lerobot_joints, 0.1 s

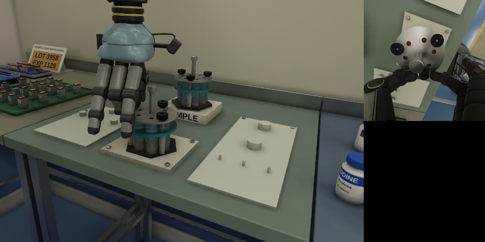R joints 10 80 -23 120 127 29 34, 401 -245 93, 0 0 -100, -100 -1 0, 25, tips 0 -27 157, 30 96 175, 0 22 160, -30 103 173. Torso joints 955. Camera -119 -462 295, 91 18 -37, 21 -98 4
{"j1.pos": 10.1, "j2.pos": 79.5, "j3.pos": -23.0, "j4.pos": 119.9, "j5.pos": 127.1, "j6.pos": 28.7, "j7.pos": 33.8, "grip.pos": 17, "thumb_x.pos": 0.0, "thumb_y.pos": -26.7, "thumb_z.pos": 157.3, "index_x.pos": 30.3, "index_y.pos": 96.4, "index_z.pos": 174.9, "middle_x.pos": 0.0, "middle_y.pos": 22.0, "middle_z.pos": 160.1, "ring_x.pos": -30.3, "ring_y.pos": 102.8, "ring_z.pos": 173.5, "t1.pos": 954.5}

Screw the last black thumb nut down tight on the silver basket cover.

{"j1.pos": 2.4, "j2.pos": 83.3, "j3.pos": -29.8, "j4.pos": 120.0, "j5.pos": 123.7, "j6.pos": 36.2, "j7.pos": 15.9, "grip.pos": 17, "thumb_x.pos": 0.0, "thumb_y.pos": -25.7, "thumb_z.pos": 157.3, "index_x.pos": 30.3, "index_y.pos": 111.4, "index_z.pos": 166.9, "middle_x.pos": 0.0, "middle_y.pos": 23.2, "middle_z.pos": 159.4, "ring_x.pos": -30.3, "ring_y.pos": 110.8, "ring_z.pos": 168.5, "t1.pos": 954.2}
